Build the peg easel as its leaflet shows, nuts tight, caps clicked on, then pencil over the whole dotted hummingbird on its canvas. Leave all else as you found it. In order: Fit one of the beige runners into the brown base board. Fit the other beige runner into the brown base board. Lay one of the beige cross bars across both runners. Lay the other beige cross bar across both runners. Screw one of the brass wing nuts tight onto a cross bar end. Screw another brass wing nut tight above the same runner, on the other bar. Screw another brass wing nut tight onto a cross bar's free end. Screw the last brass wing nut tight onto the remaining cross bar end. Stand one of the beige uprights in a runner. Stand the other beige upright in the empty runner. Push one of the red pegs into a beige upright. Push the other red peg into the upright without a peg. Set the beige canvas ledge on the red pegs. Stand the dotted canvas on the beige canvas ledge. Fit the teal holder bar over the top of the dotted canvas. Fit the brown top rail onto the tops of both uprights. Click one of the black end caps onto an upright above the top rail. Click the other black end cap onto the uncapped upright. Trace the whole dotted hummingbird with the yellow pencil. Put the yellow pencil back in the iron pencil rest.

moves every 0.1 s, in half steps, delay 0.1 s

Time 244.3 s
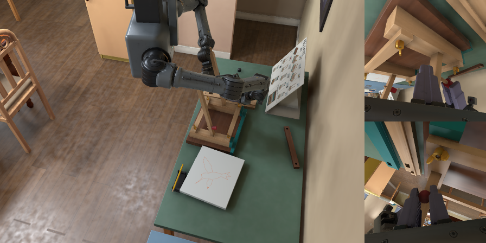C550 R570833579446567550481548414018e552743506 L547834592527576440595489529000e527756707

L497556486501486514500
R500500502 L500546496501494506500
L500534500
L498524502
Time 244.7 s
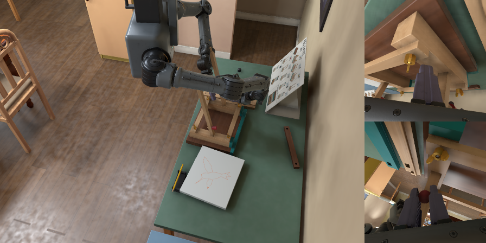C550 R570833579446567550481548414018e552743506 L545845588526579444591500541000e531763700

L500514500
L500518500
hold
hold
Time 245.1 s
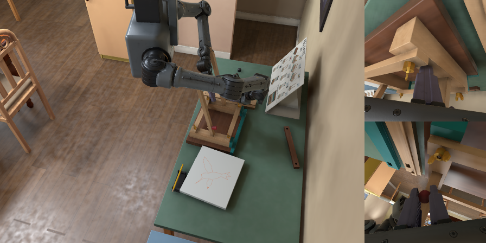C550 R570833580446567550481548415018e552743506 L545847588526578443591500541000e531764700

hold
hold
R498498496
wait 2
R500500498
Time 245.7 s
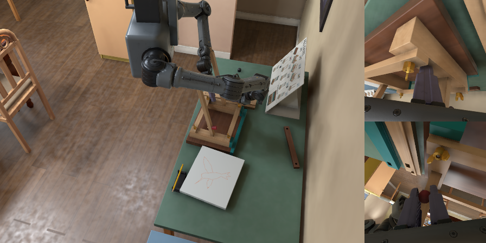C550 R570833580446567550481548415018e552743505 L545847588526578443591500541000e531764700

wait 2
R496500500
R492502501
R488504503
R486504503
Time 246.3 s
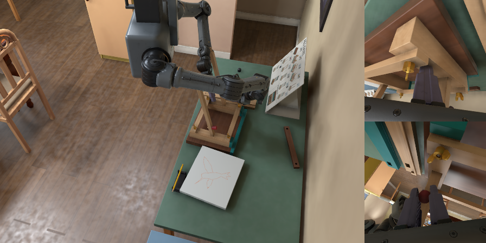C550 R569833580446567550481548415018e552743505 L545847588526578443591500541000e531764700

R484504503500498500500
R488502503
R492502503
R492502501
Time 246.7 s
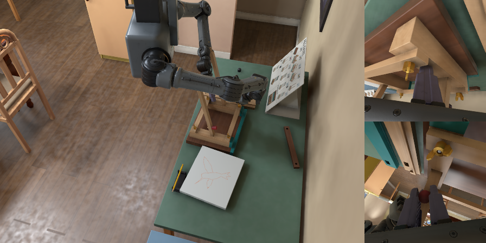C550 R567834581445567550482548414018e552744504 L545847588526578443591500541000e531764700

hold
hold
R488502503
R484504503
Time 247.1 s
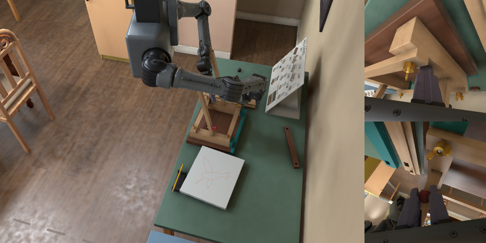C550 R567834581446568550482548414018e552744504 L545847588526578443591500541000e531764700

R478506506
R473508508
R469508511
R467510511
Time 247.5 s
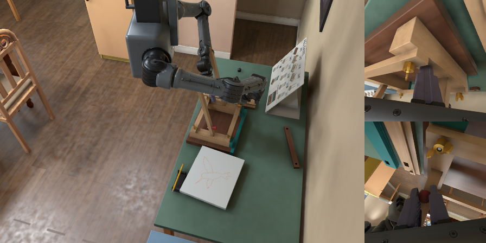C550 R565834581446568550482548414018e552745503 L545847588525578443591500541000e531764700

R467510511
R469508509
R475506508
R476506506
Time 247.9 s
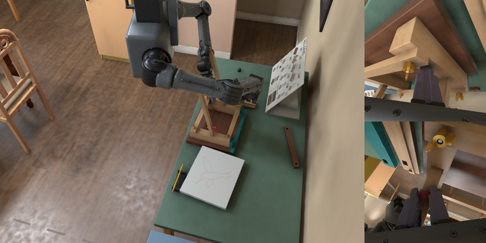C550 R562835583447568550482548414018e551746501 L545847588525578443591500541000e531764700

hold
hold
R490502501
R498500498500496504516
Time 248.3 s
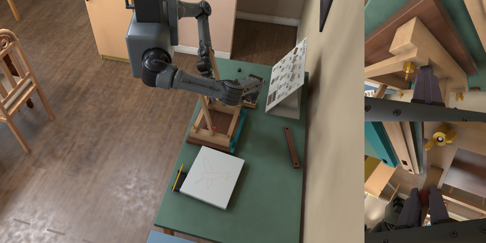C550 R561835583447568550482548414018e551746501 L545847588525578443591500541000e531764700

R498500498
hold
hold
hold
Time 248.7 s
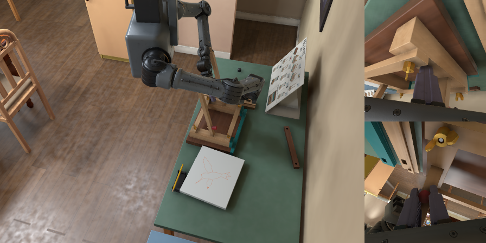C550 R562835583445568549483548414018e551746502 L545847588526578443591500541000e531764700

R500500498
hold
R505494493
R509486489
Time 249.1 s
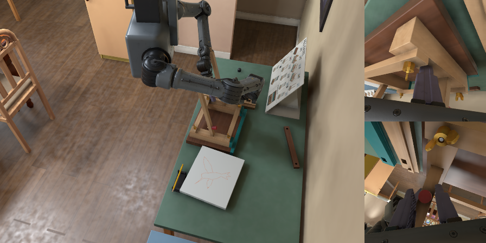C550 R561835583445567549483548414034e551746503 L545847588526578443591500541000e531764700

R518478480
R522472476
R520474480
R513484487
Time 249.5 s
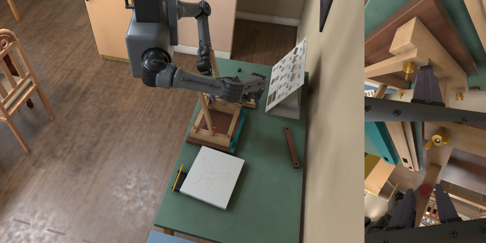C550 R565831579445567549483548414034e552742501 L545847588526578443591500541000e531764700

R507494491
R502498496
hold
hold
R492500473494502499500 L500510500
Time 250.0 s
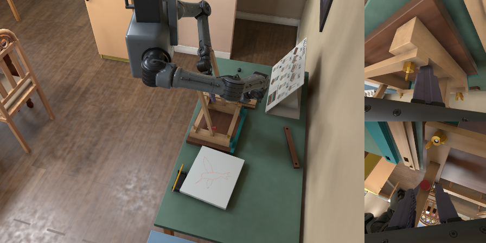C550 R567828578445567549483548414034e552740501 L545847588526578443591500541000e531764700

R485498443488506497500 L500498500
R480494415484510495500 L500476500
R475492404479512494500 L500450502502502500500
R475492398477514494500e466462415 L505434514506512495500
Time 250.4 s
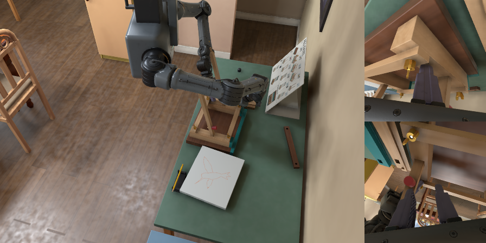C550 R564828567448572546480542411034e549737491 L545845588525579444591500541000e531763700

R475494398479514494500 L506434524513522491540
R475494396479514494500 L507452530521534486540
R475494396479514494500 L507474532525542484540e526454494
R475492396479514492500 L507490536527548486540
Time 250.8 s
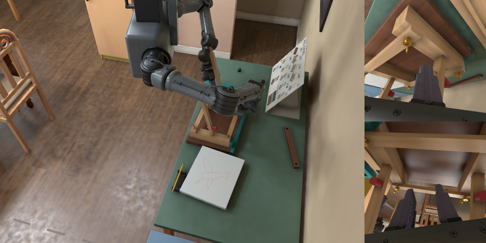C550 R559826544457582539471528408034e541730472 L546832592522582447596491526000e533753703

R475494396479514492500 L508496539529550485540
R477492396481516492500 L510502543527550486540
R475492396481516492500e434476440 L510508545525552488540
R475492396481516492500e433476448 L510512547523552490537
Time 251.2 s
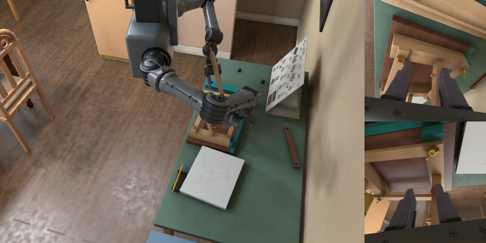C550 R553824521467589530462517409034e527725456 L548830601515590458597478487053e537746702

R477492398481516492500 L510516547521552492500
R475492396481516490500 L510522547521552492500
R475492396483516489500 L510524547520552494500
R475492396483516489500 L510528547520554496500e513488491
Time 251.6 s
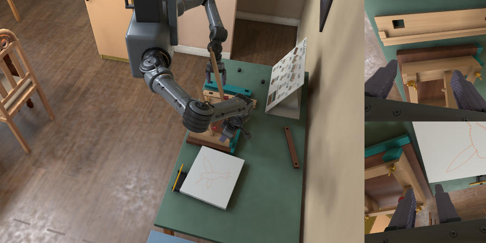C550 R548822498477595521452507413034e511722445 L550833611506595469581477446090e538742702

R477492396483516489500 L510530547518554496500e513492487
R477492396483518487500 L510532543516554499500e515496485
R475492396485518487500 L508534539516556501500e520496480
R475490396485518487500 L505536538514556503500
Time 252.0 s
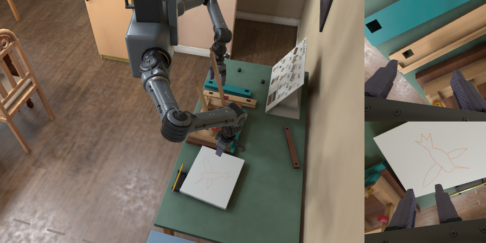C550 R542820475488599511441502419034e491724436 L553840621498598482552485416090e541740700

R477490398485518487500 L507536536512556505500
R480492413487514489500 L507536530512556505500
R484494435491510493500 L504534524510552505500
R493496464495506494500 L504528518509540505500
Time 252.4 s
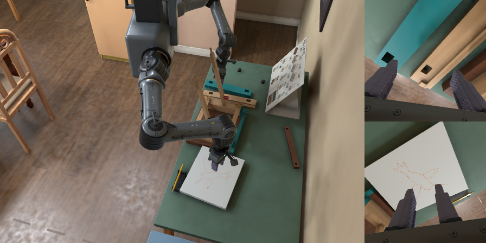C550 R537818453498600502431500427034e472730434 L554848629490599494512496401090e546741694

R497500488498502498500 L501518512506528503500
L501508506502514502500
hold
L500502500500500500500
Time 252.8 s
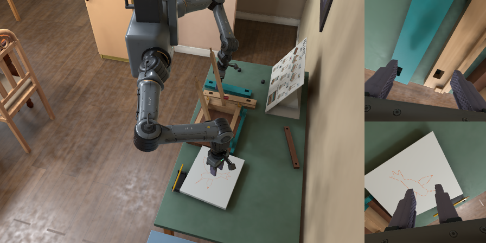C550 R536818449500600500429500429034e468731434 L554852632486599501489500401090e549742690

hold
L500500500
hold
R502500502
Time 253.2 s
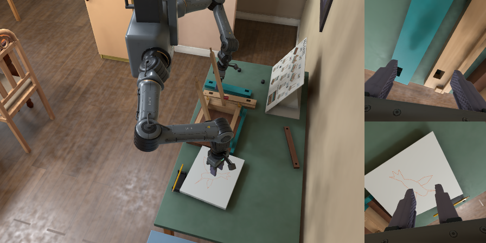C550 R536818449500600500429500429034e468731434 L554852632486599501489500401090e549742690

R502502504 L500498500
hold
R500500500
hold
hold
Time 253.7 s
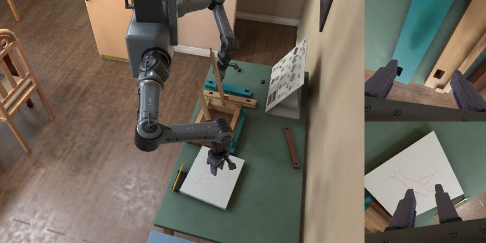C550 R536818449500600500429500429034e468731434 L554852632486599501489500401090e549742690

B500500495
B500500481
B500500463
B500501449
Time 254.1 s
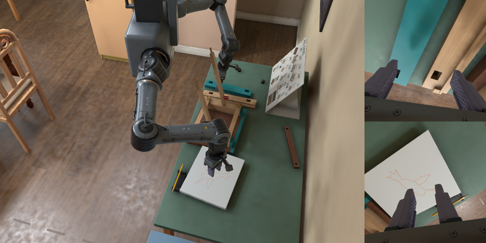C550 R531818447500600500427500432034e465731434 L556852629487599502485500401090e551742688

B500501445
B500500452
B501500467
B501500486
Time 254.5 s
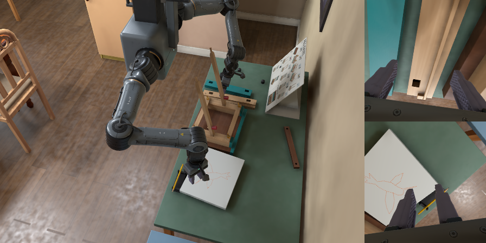C550 R510818438500600500417500444034e442731436 L562852614487599504470500404090e567742674

hold
hold
hold
hold
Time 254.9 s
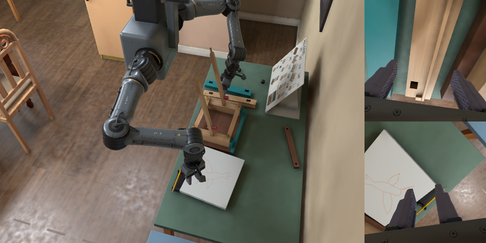C550 R509818438500600500417500445034e439731436 L563852613487599504469500405090e569742671

hold
hold
L498510501
L498522501
L494540500
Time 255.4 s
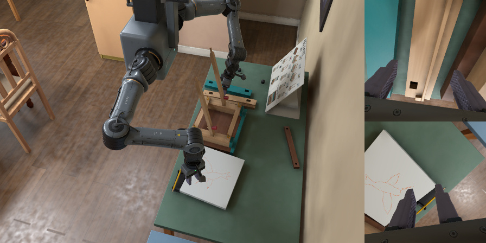C550 R509818438500600500417500445034e439731436 L563853613487599504469500405090e569743671

L494554500
L492554502502502499500
L494542502
L498528501
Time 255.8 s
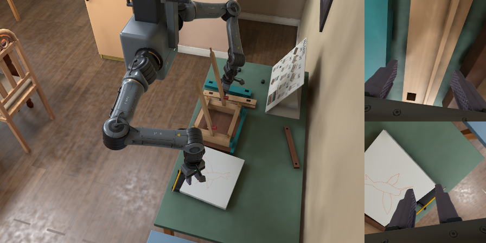C550 R509818438500600500417500445034e439731436 L561863613487599505469501405090e569749668

L498516501
L500508500
hold
L500500500
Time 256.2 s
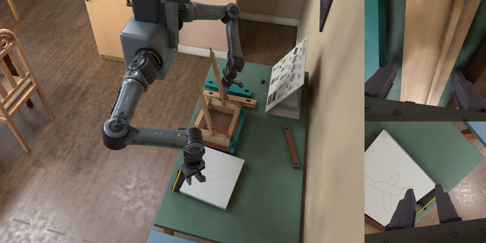C550 R509818438500600500417500445034e439731436 L561867613487599505469501405090e569751667

L500498500500500500460
L500500500500500500460
L500500500500500500460
L500500500500500500460
L500500500500500500460
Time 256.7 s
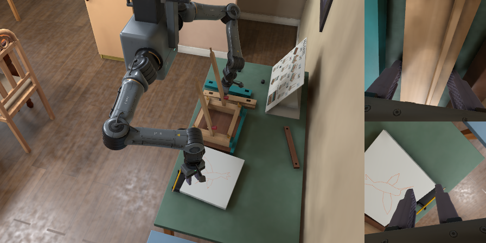C550 R509818438500600500417500445034e439731436 L561867613487599505469501405071e569751667

L500500500500500500490
L500500500500500500490
L500500500500500500490
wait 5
R500496500 L500496500
R500486500e500486500 L500486500e502482499
R500472500e500470500 L502470499e502466499
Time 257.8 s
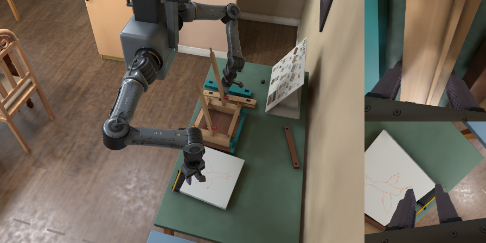C550 R509817438500600500417500445034e439731436 L561867613487599505469501405070e569751667

R502458499e500460500 L504456499e501456502
R502450499e498458501 L502446499e500452506
R500452500e500458500 L500448500e500452506
R500458500e500458500 L500456500e501456502
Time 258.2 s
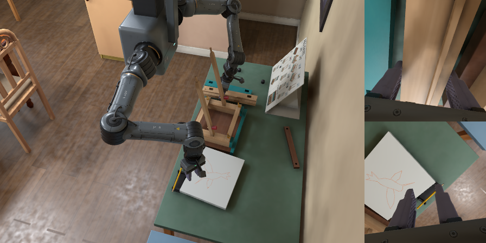C550 R509809437500600500417500445034e439723436 L561858613487599505469501405070e569743667

R500458500e500460500 L500458500e501458502
R500460500e500460500 L502458499e501460502
R501464502e500462500 L502460499e500460500
R501464502e500462500 L500462500e500462500
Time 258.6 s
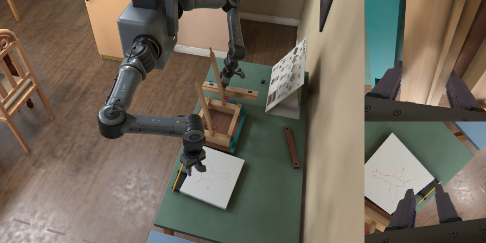C550 R509798437500600500417500445034e438714436 L561848613487599505469501405070e569733667

R500462500e500462500 L500462500e499462502
R500462500e500462500 L500462500e499462502
R500470500e502462499 L500468500e499464498
R500482500e502468499 L500480500e499474496
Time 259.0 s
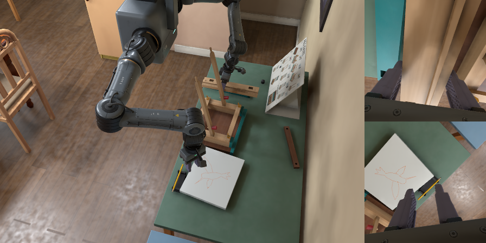C550 R509790438500600500417500445034e439706436 L561840613487599505469501405070e569725667

hold
hold
R500500500
hold
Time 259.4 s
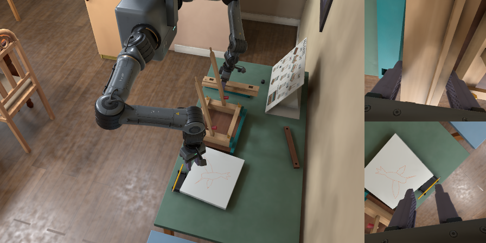C550 R509789438500600500417500445034e439702436 L561838613487599505469501405070e569722666

hold
L510484499499498498500
L520468496497494497500
L536444495496490495500
L548422494496488493500
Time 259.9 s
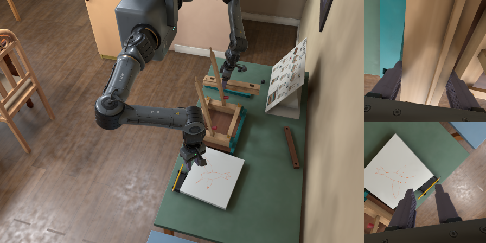C550 R509789438500600500417500445034e439702436 L563835613488599504471500404070e569720668

L556412492495484491500
L559408489495482491500
L562410484493480492500e497450520
L567412480493476490500e499454511
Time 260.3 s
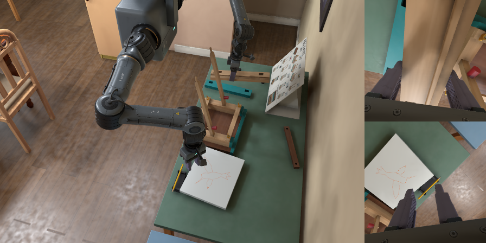C550 R509789438500600500417500445034e439702436 L574817611493600499482498402070e568710674

L563410475492474488500e498456509
L556408471490474488500
L545406468489472491500
L535402464489472493500
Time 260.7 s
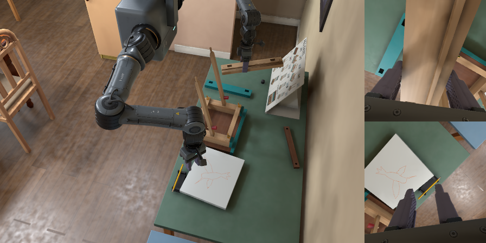C550 R509789438500600500417500445034e439702436 L588797606502600492501492400070e568701676

L525400459489470493500
L513400454489470493500
L500404452490470495500e502448487
L487406450489468497500e499422475
